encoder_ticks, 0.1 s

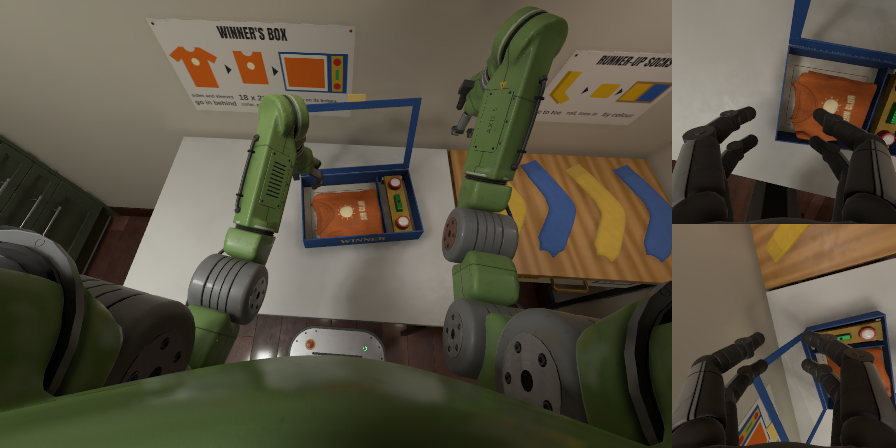R joints 7 16 51 66 123 142 -53, 640 -274 350, 38 -7 -92, -90 17 -39, 41, tips 18 -29 147, 18 28 147, -18 29 147, -18 -28 147. L joints -10 -22 85 49 129 132 -113, 510 133 225, 13 3 -99, 27 -96 1, 63, tips 19 40 147, 18 -39 147, -18 -40 146, -18 39 147. Torso joints 809. Base. Camera 96 4 835, 44 3 -90, 7 -100 0
2130,2234,2624,2799,3449,3662,1449,41,18,-29,147,18,28,147,-18,29,147,-18,-28,147,1930,1799,3016,2601,3512,3545,764,63,19,40,147,18,-39,147,-18,-40,146,-18,39,147,809,0,0,2048

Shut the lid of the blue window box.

2079,2268,2591,2789,3461,3634,1488,41,18,-29,147,18,29,147,-18,29,147,-18,-28,147,2001,1771,3015,2625,3531,3516,724,68,19,43,147,18,-43,147,-18,-43,146,-18,43,147,809,0,0,2048
